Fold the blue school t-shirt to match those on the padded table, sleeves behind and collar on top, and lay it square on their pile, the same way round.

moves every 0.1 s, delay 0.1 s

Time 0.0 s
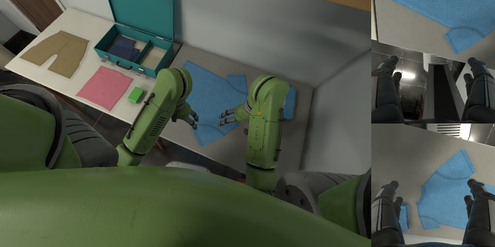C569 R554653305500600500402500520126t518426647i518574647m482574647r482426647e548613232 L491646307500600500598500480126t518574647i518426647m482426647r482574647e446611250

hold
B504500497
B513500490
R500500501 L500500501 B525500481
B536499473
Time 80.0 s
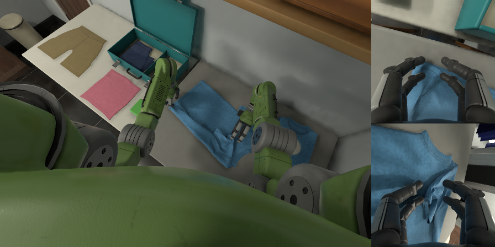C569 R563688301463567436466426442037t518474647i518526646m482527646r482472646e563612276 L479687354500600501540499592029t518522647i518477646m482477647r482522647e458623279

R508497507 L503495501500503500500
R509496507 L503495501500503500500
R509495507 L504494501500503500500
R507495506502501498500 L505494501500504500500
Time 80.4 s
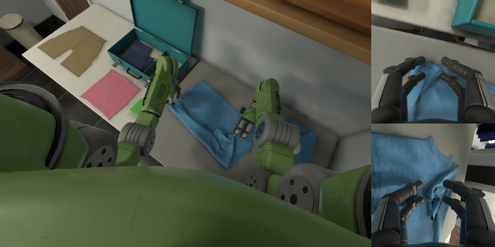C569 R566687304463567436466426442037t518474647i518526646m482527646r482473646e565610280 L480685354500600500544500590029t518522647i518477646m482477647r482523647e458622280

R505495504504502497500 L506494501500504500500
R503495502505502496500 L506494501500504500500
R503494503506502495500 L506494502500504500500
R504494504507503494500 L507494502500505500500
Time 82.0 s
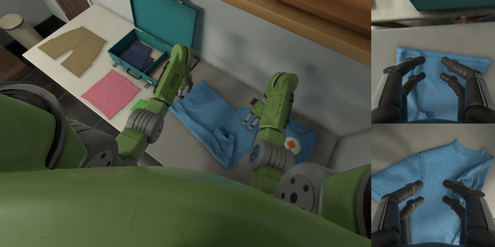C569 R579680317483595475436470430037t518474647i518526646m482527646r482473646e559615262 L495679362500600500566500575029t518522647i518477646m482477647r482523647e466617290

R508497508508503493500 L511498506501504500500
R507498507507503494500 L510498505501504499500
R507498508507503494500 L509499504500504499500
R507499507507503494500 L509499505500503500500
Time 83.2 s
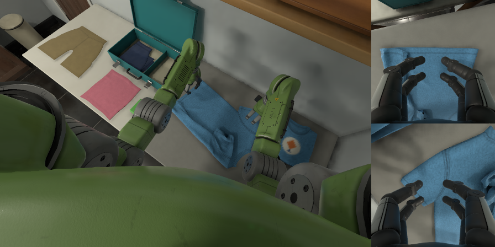C569 R586679326500600499426500433037t518474647i518526646m482527646r482473646e556621255 L505678367500600500574500567029t518522647i518477646m482477647r482523647e471614297

R503499503 L509498507
R505498505 L512498510
R507498507 L514498512
R507497507 L516498513
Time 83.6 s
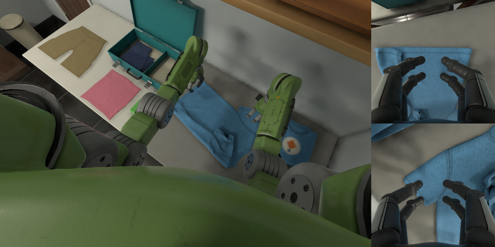C569 R588679328500600499426500433037t518474647i518526646m482527646r482473646e557621257 L509678371499600500574500567029t518522647i518477646m482477647r482523647e474612301

R507497507 L517498514
R507497507 L517498514
R507497508 L517497514
R506498507 L516497513
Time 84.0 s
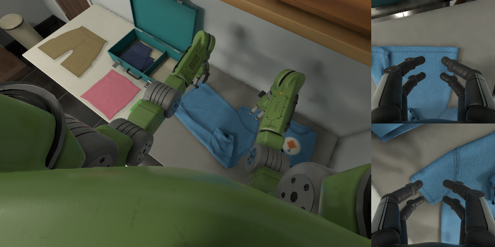C569 R591678331500600499426500433037t518474647i518526646m482527646r482473646e559620260 L517677377499600500575501567029t518522647i518477646m482477647r482523647e479608308

R506497507 L515497512
R505497505 L513498510
R504498504 L510498508
L505499504
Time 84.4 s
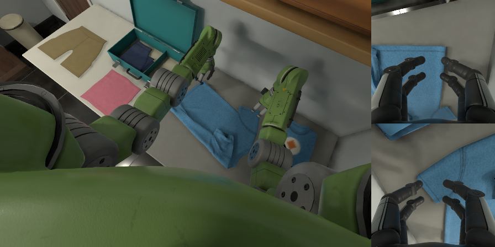C570 R594677334500600499426500433037t518474647i518526646m482527646r482473646e561619264 L523677382499600500574501567029t518522647i518477646m482477647r482523647e485601315

R500498500
hold
hold
hold
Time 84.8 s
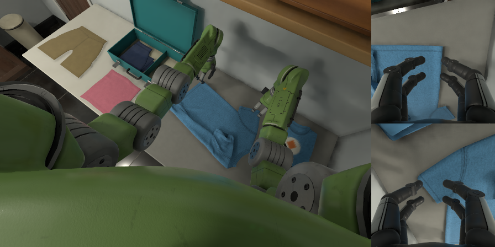C570 R594677334500600499426500433037t518474647i518526646m482527646r482473646e561619264 L524677383500600500574500567029t518522647i518477646m482477647r482523647e486600317

L499499499
hold
R499499500 L498498499
hold
R498499499
hold
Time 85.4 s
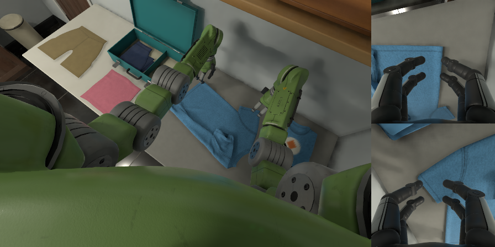C570 R594677334500600499426500433037t518474647i518526646m482527646r482473646e561619265 L524677383500600500574500567029t518522647i518477646m482477647r482523647e486600317

hold
R499501499 L499501499
R499508499e501510502 L499508499e501505503
R500517500e501519502 L499516499e501513503
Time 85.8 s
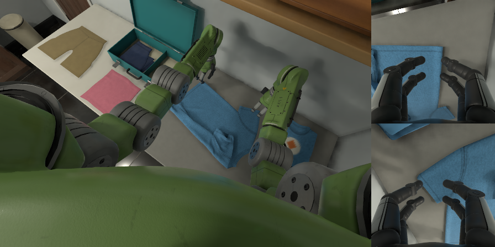C570 R594677334500600499426500433037t518474647i518526646m482527646r482473646e561619264 L524677383500600500574500567029t518522647i518477646m482477647r482523647e486600317

R499523499e501523502 L499523498e501520502
R499523499e500522501 L500523499e501521502
R499521499e500522501 L499522499e500521502
R499515499e501520502 L499515499e500519501
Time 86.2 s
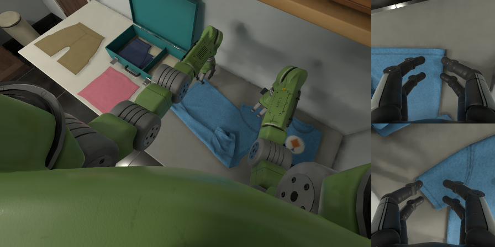C570 R594679334500600499426500433037t518474647i518526646m482527646r482473646e561620264 L524678383499600500574500567029t518522647i518477646m482477647r482523647e486599317

R499507499 L498507498e500512501
hold
hold
L499499499
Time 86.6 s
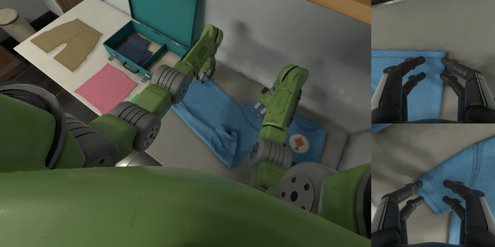C570 R594677334501600500426500433037t518474647i518526646m482527646r482473646e561619264 L524677383500600500574500567029t518522647i518477646m482477647r482523647e486600317

hold
hold
L499501499
R499501499 L499502499500501499500
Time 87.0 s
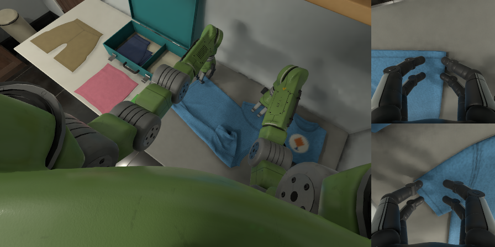C570 R594677334500600499426500433037t518474647i518526646m482527646r482473646e561619265 L524677383500600500574500567029t518522647i518477646m482477647r482523647e486599317

R499502499 L500503499
R499502500501501500500 L500503500
R500501500 L500503500
R500501499 L499502500500500500500
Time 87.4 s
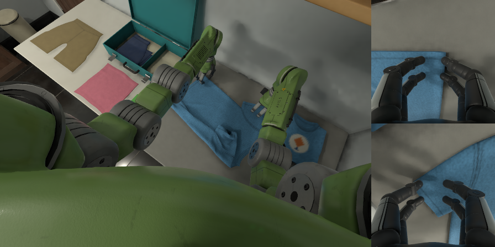C570 R594678335500600500425500434037t518474647i518526646m482527646r482473646e561620264 L524678384500600500575500566029t518522647i518477646m482477647r482523647e486599318

L499502499
hold
hold
hold
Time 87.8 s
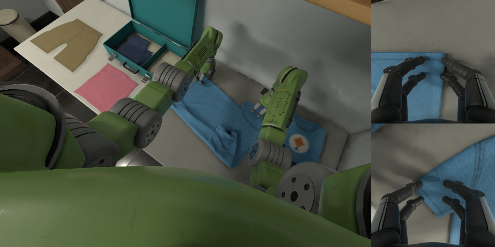C570 R594679335500600500425500434037t518474647i518526646m482527646r482473646e561620264 L524679384500600500575500566029t518522647i518477646m482477647r482523647e487599318

R499500499
R499502500 L499501498
R499503500 L499503498
R499503499 L499503499
R499502499 L499502499
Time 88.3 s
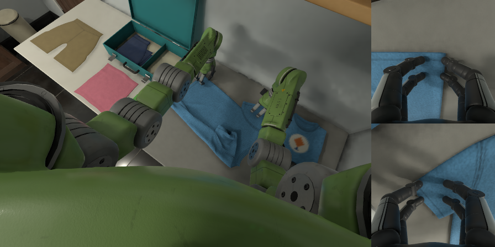C570 R594680335500600500425500434037t518474647i518526646m482527646r482473646e561620264 L524680384500600500575500566029t518522647i518477646m482477647r482523647e487599318

R499502499 L498503499
R499502499 L498504498
R499503499 L498504498
R499504500 Li500500501
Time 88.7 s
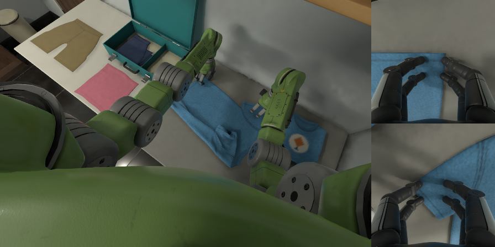C569 R594681335500600501425501434037t518473647i518526646m482526646r482473646e561621265 L525681384500600500575500566029t518522647i518477646m482477646r482523647e487599319

L499504499i500500501
Ri500500501r500501501 Li500500501
hold
Rm500500501
R499504499
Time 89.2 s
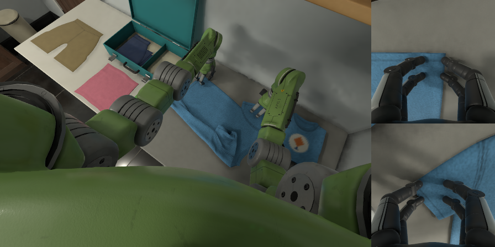C569 R595681336500600501425501434037t518474647i518527647m482527647r482474647e562621266 L525681385500600500575500566029t518522647i518477646m482477646r482523647e488599320

hold
Rt500505500i500495500m500495500r500505500 L498504498t500494500i500505500m500505500r500495500
R498503498 L497505497
R497503497t500505500i500495500m500494500r500506500 L497504497t500494500i500505500r500494500
R497503497t500505500i500495500m500494500r500506500 L497504497t500494500i500505500m500505500r500494500
R497503497t500505500i500495500m500494500r500506500 L496504497t500494500i500505500m500505500r500493500
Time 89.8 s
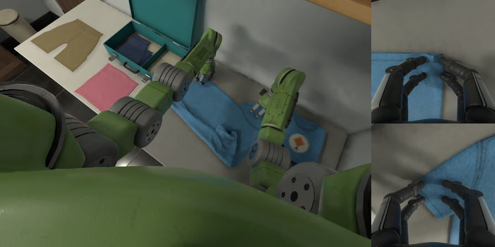C569 R594681335500600501425501434029t518478647i518524647m482524647r482476647e561621265 L524681384500600500575500566021t518517647i518480647m482480647r482521647e487600319

R496503496t500505500i500495500m500494500r500506500 L496504496t500494500i500505500m500505500r500498499
R496503496t500505500i500495500m500494500r500507500 L496505496t500494500i500505500m500506500
R497503496t500505500i500495500m500494500r500502499 L495505495t500494500i500506500m500506500
R497504496t500505500i500495500m500494500r500502499 L495504495t500494499m500506500
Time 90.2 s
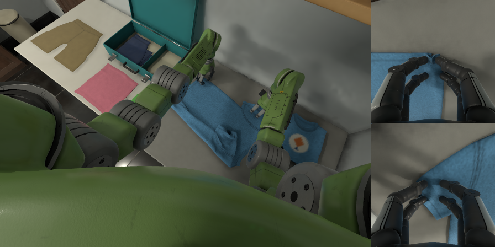C569 R593681334500600501425501434019t518484647i518519647m482519647r482478648e560621263 L524681384501600501575499566010t518510647i518484647m482484647r482521647e486601318

R496504496t500505500i500494500m500494500 L496504496t500495499i500506500m500506500
R496503496t500505500i500495500m500494500 L496504496t500498499i500506500m500506500
R497503497t500506500i500495500m500494500 Li500506500m500506500
R497503497t500506500i500495500m500494500 Li500506500m500506500
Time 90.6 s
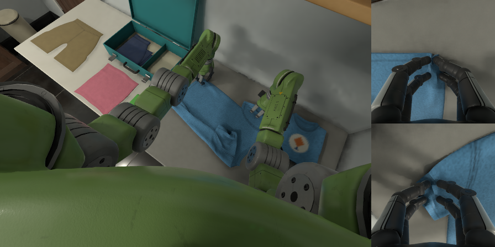C569 R592681333500600501425501434008t518489647i518513647m482512647r482479647e560622262 L523681383500600501575499566002t518507647i518489647m482490647r482519647e485602317

R496503497t500506500i500495500m500494500 Li500506499m500507499
R497504497t500502499i500495500m500494499 L499503499t500494497i500507497m500507497r500495498
R498504498i500494500m500493499 Lt500484492i500520489m500520489r500480492
Ri500494500 Lt500475486i500532480m500530480r500468485
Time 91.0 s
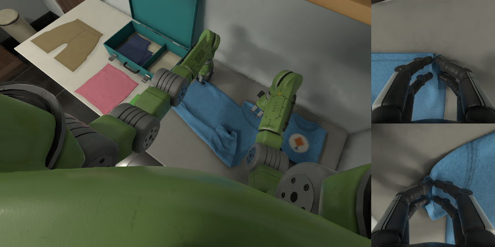C569 R592681333501600501425501434000t518493648i518509647m482507647r482480647e560622262 L522681383500600500575500566001t518509648i518492647m482494647r482519646e485602317

Rt500502499i500498499m500497499 Lt500472484i500536476m500531478r500468483
R499503499t500511495i500487493m500488493r500514495
Rt500521489i500474484m500476485r500528488 Lm500530479
R499502499t500526484i500466476m500469477r500535480
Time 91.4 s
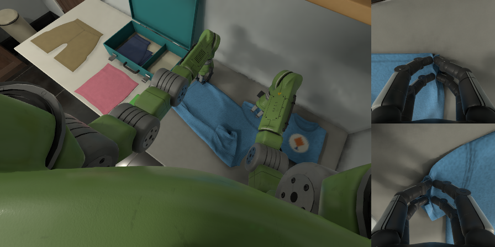C569 R591681332501600500425501434000t518494646i518505646m482501645r482482646e560622262 L522681383500600500575500566000t518507647i518492646m482498645r482514644e485602317

Ri500467477r500533482
Rt500524485
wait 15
R499497498500500500500 L499501498
R498493498 L499499498
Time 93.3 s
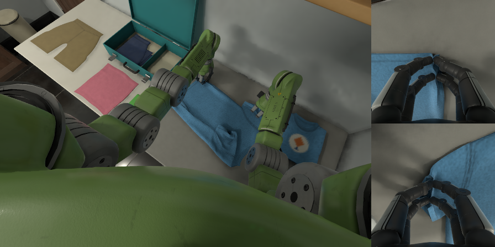C569 R591681332501600500425501434000t518495646i518505645m482500644r482485645e559622262 L522681382500600500575500566000t518507647i518492646m482498645r482514644e485602316

R498489499501500499500 L499498498501500499500
R497487498502500498500 L498496497
R497486497502500498500 L498495497502500499500
R496485496502500498500 L498494497502500499500
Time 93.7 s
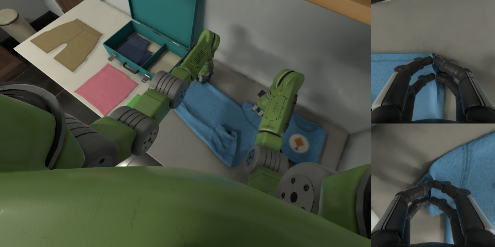C570 R590677331502600502425503434000t518495646i518505645m482500644r482485645e558621259 L522680381501600501575499566000t518507647i518493646m482498645r482514644e484604314

R495485496502500497500 L498494497502500499500
R495485496502500497500 L497494498503500499500
R494484495503500497500 L497494498503500499500
R493484493503500497500 L497493497503500498500
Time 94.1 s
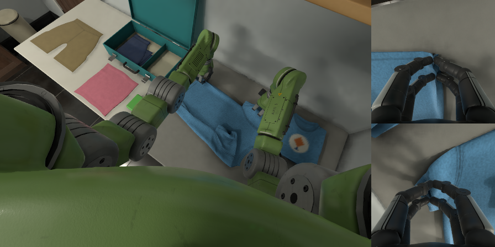C569 R589671330506600505425508434000t518495646i518505645m482499644r482485645e556620256 L521678381502600505575495566000t518507647i518493646m482498645r482514644e482606311

R492484492503500496500 L496493496503500498500
R491484492503500496500 L495494495504500498500
R489485491503500496500 L496494495504500498500
R489485490503500496500 L496494495504500499500
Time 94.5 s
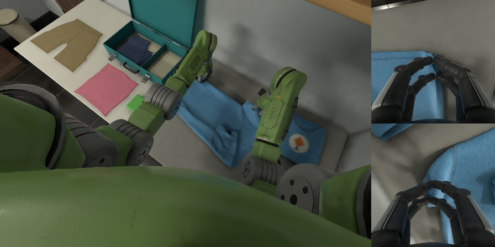C569 R586664327511599510426515435000t518495646i518505645m482499644r482486645e553620250 L520675380505599510575490566000t518507647i518493646m482498645r482514645e479609306

R488485489504500496500 L495494495504500499500
R487486489504500496500 L494495495505500498500
R486488487503500496500 L494495494505500498500
R485489486504500495500 L494495494505500498500
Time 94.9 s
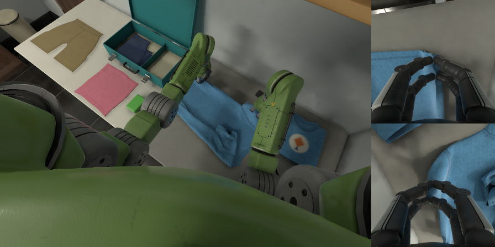C569 R581658323517597516427523436000t518495646i518505645m482500645r482486645e550620243 L519673379507598516574484565000t518507647i518493646m482498645r482514645e476613301

R484491486504500495500 L494495494505500498500
R483492485504500495500 L493496493505500497500
R482493485504500495500 L493497493505500497500
R482495484504500495500 L493498493506500498500
